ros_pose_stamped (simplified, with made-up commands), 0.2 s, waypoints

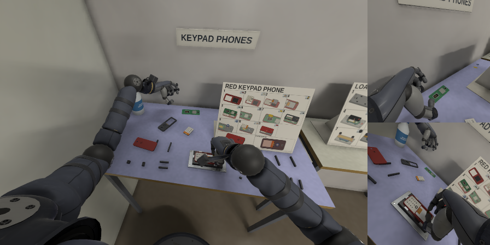R 445 -7 64, 8 6 -100, 92 38 10, 2, tips 17 34 106, 18 58 108, 7 44 67, -10 42 59, -22 40 54. L 689 231 123, 10 -59 -80, -97 13 -22, 28, tips 16 -17 107, 16 -77 108, 6 -44 74, -10 -40 66, -22 -39 60. Base. Head 17 45. Camera 128 23 552, 67 20 -71, 28 -96 0
right_pose: {position: {x: 0.4454, y: -0.0067, z: 0.0637}, orientation: {x: 0.554, y: 0.831, z: 0.047, w: 0.015}}
right_gripper: {position: 0.0016}
right_thumb: {thumb_x: 0.0175, thumb_y: 0.0344, thumb_z: 0.1061}
right_index: {index_x: 0.0183, index_y: 0.0578, index_z: 0.1078}
right_middle: {middle_x: 0.0067, middle_y: 0.0441, middle_z: 0.0668}
right_ring: {ring_x: -0.0104, ring_y: 0.0418, ring_z: 0.0594}
right_little: {little_x: -0.0219, little_y: 0.0404, little_z: 0.0539}
left_pose: {position: {x: 0.6895, y: 0.2306, z: 0.1227}, orientation: {x: 0.599, y: -0.735, z: 0.277, w: 0.157}}
left_gripper: {position: 0.0284}
left_thumb: {thumb_x: 0.0163, thumb_y: -0.0167, thumb_z: 0.1068}
left_index: {index_x: 0.0161, index_y: -0.0766, index_z: 0.1077}
left_middle: {middle_x: 0.0062, middle_y: -0.0435, middle_z: 0.0741}
left_ring: {ring_x: -0.0100, ring_y: -0.0399, ring_z: 0.0661}
left_little: {little_x: -0.0215, little_y: -0.0392, little_z: 0.0596}
base: {forward: 0.0000, left: 0.0000, turn_left: 0.000}
head: {pan: 0.289, tilt: 0.792}

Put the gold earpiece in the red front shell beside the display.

right_pose: {position: {x: 0.4584, y: -0.0250, z: 0.0485}, orientation: {x: 0.629, y: 0.776, z: 0.035, w: -0.023}}
right_gripper: {position: 0.0000}
right_thumb: {thumb_x: 0.0177, thumb_y: 0.0373, thumb_z: 0.1048}
right_index: {index_x: 0.0184, index_y: 0.0550, index_z: 0.1065}
right_middle: {middle_x: 0.0066, middle_y: 0.0441, middle_z: 0.0662}
right_ring: {ring_x: -0.0106, ring_y: 0.0419, ring_z: 0.0593}
right_little: {little_x: -0.0216, little_y: 0.0404, little_z: 0.0538}
left_pose: {position: {x: 0.6896, y: 0.2307, z: 0.1225}, orientation: {x: 0.599, y: -0.735, z: 0.277, w: 0.157}}
left_gripper: {position: 0.0280}
left_index: {index_x: 0.0156, index_y: -0.0763, index_z: 0.1078}
left_middle: {middle_x: 0.0063, middle_y: -0.0437, middle_z: 0.0737}
left_ring: {ring_x: -0.0101, ring_y: -0.0398, ring_z: 0.0656}
left_little: {little_x: -0.0207, little_y: -0.0394, little_z: 0.0589}
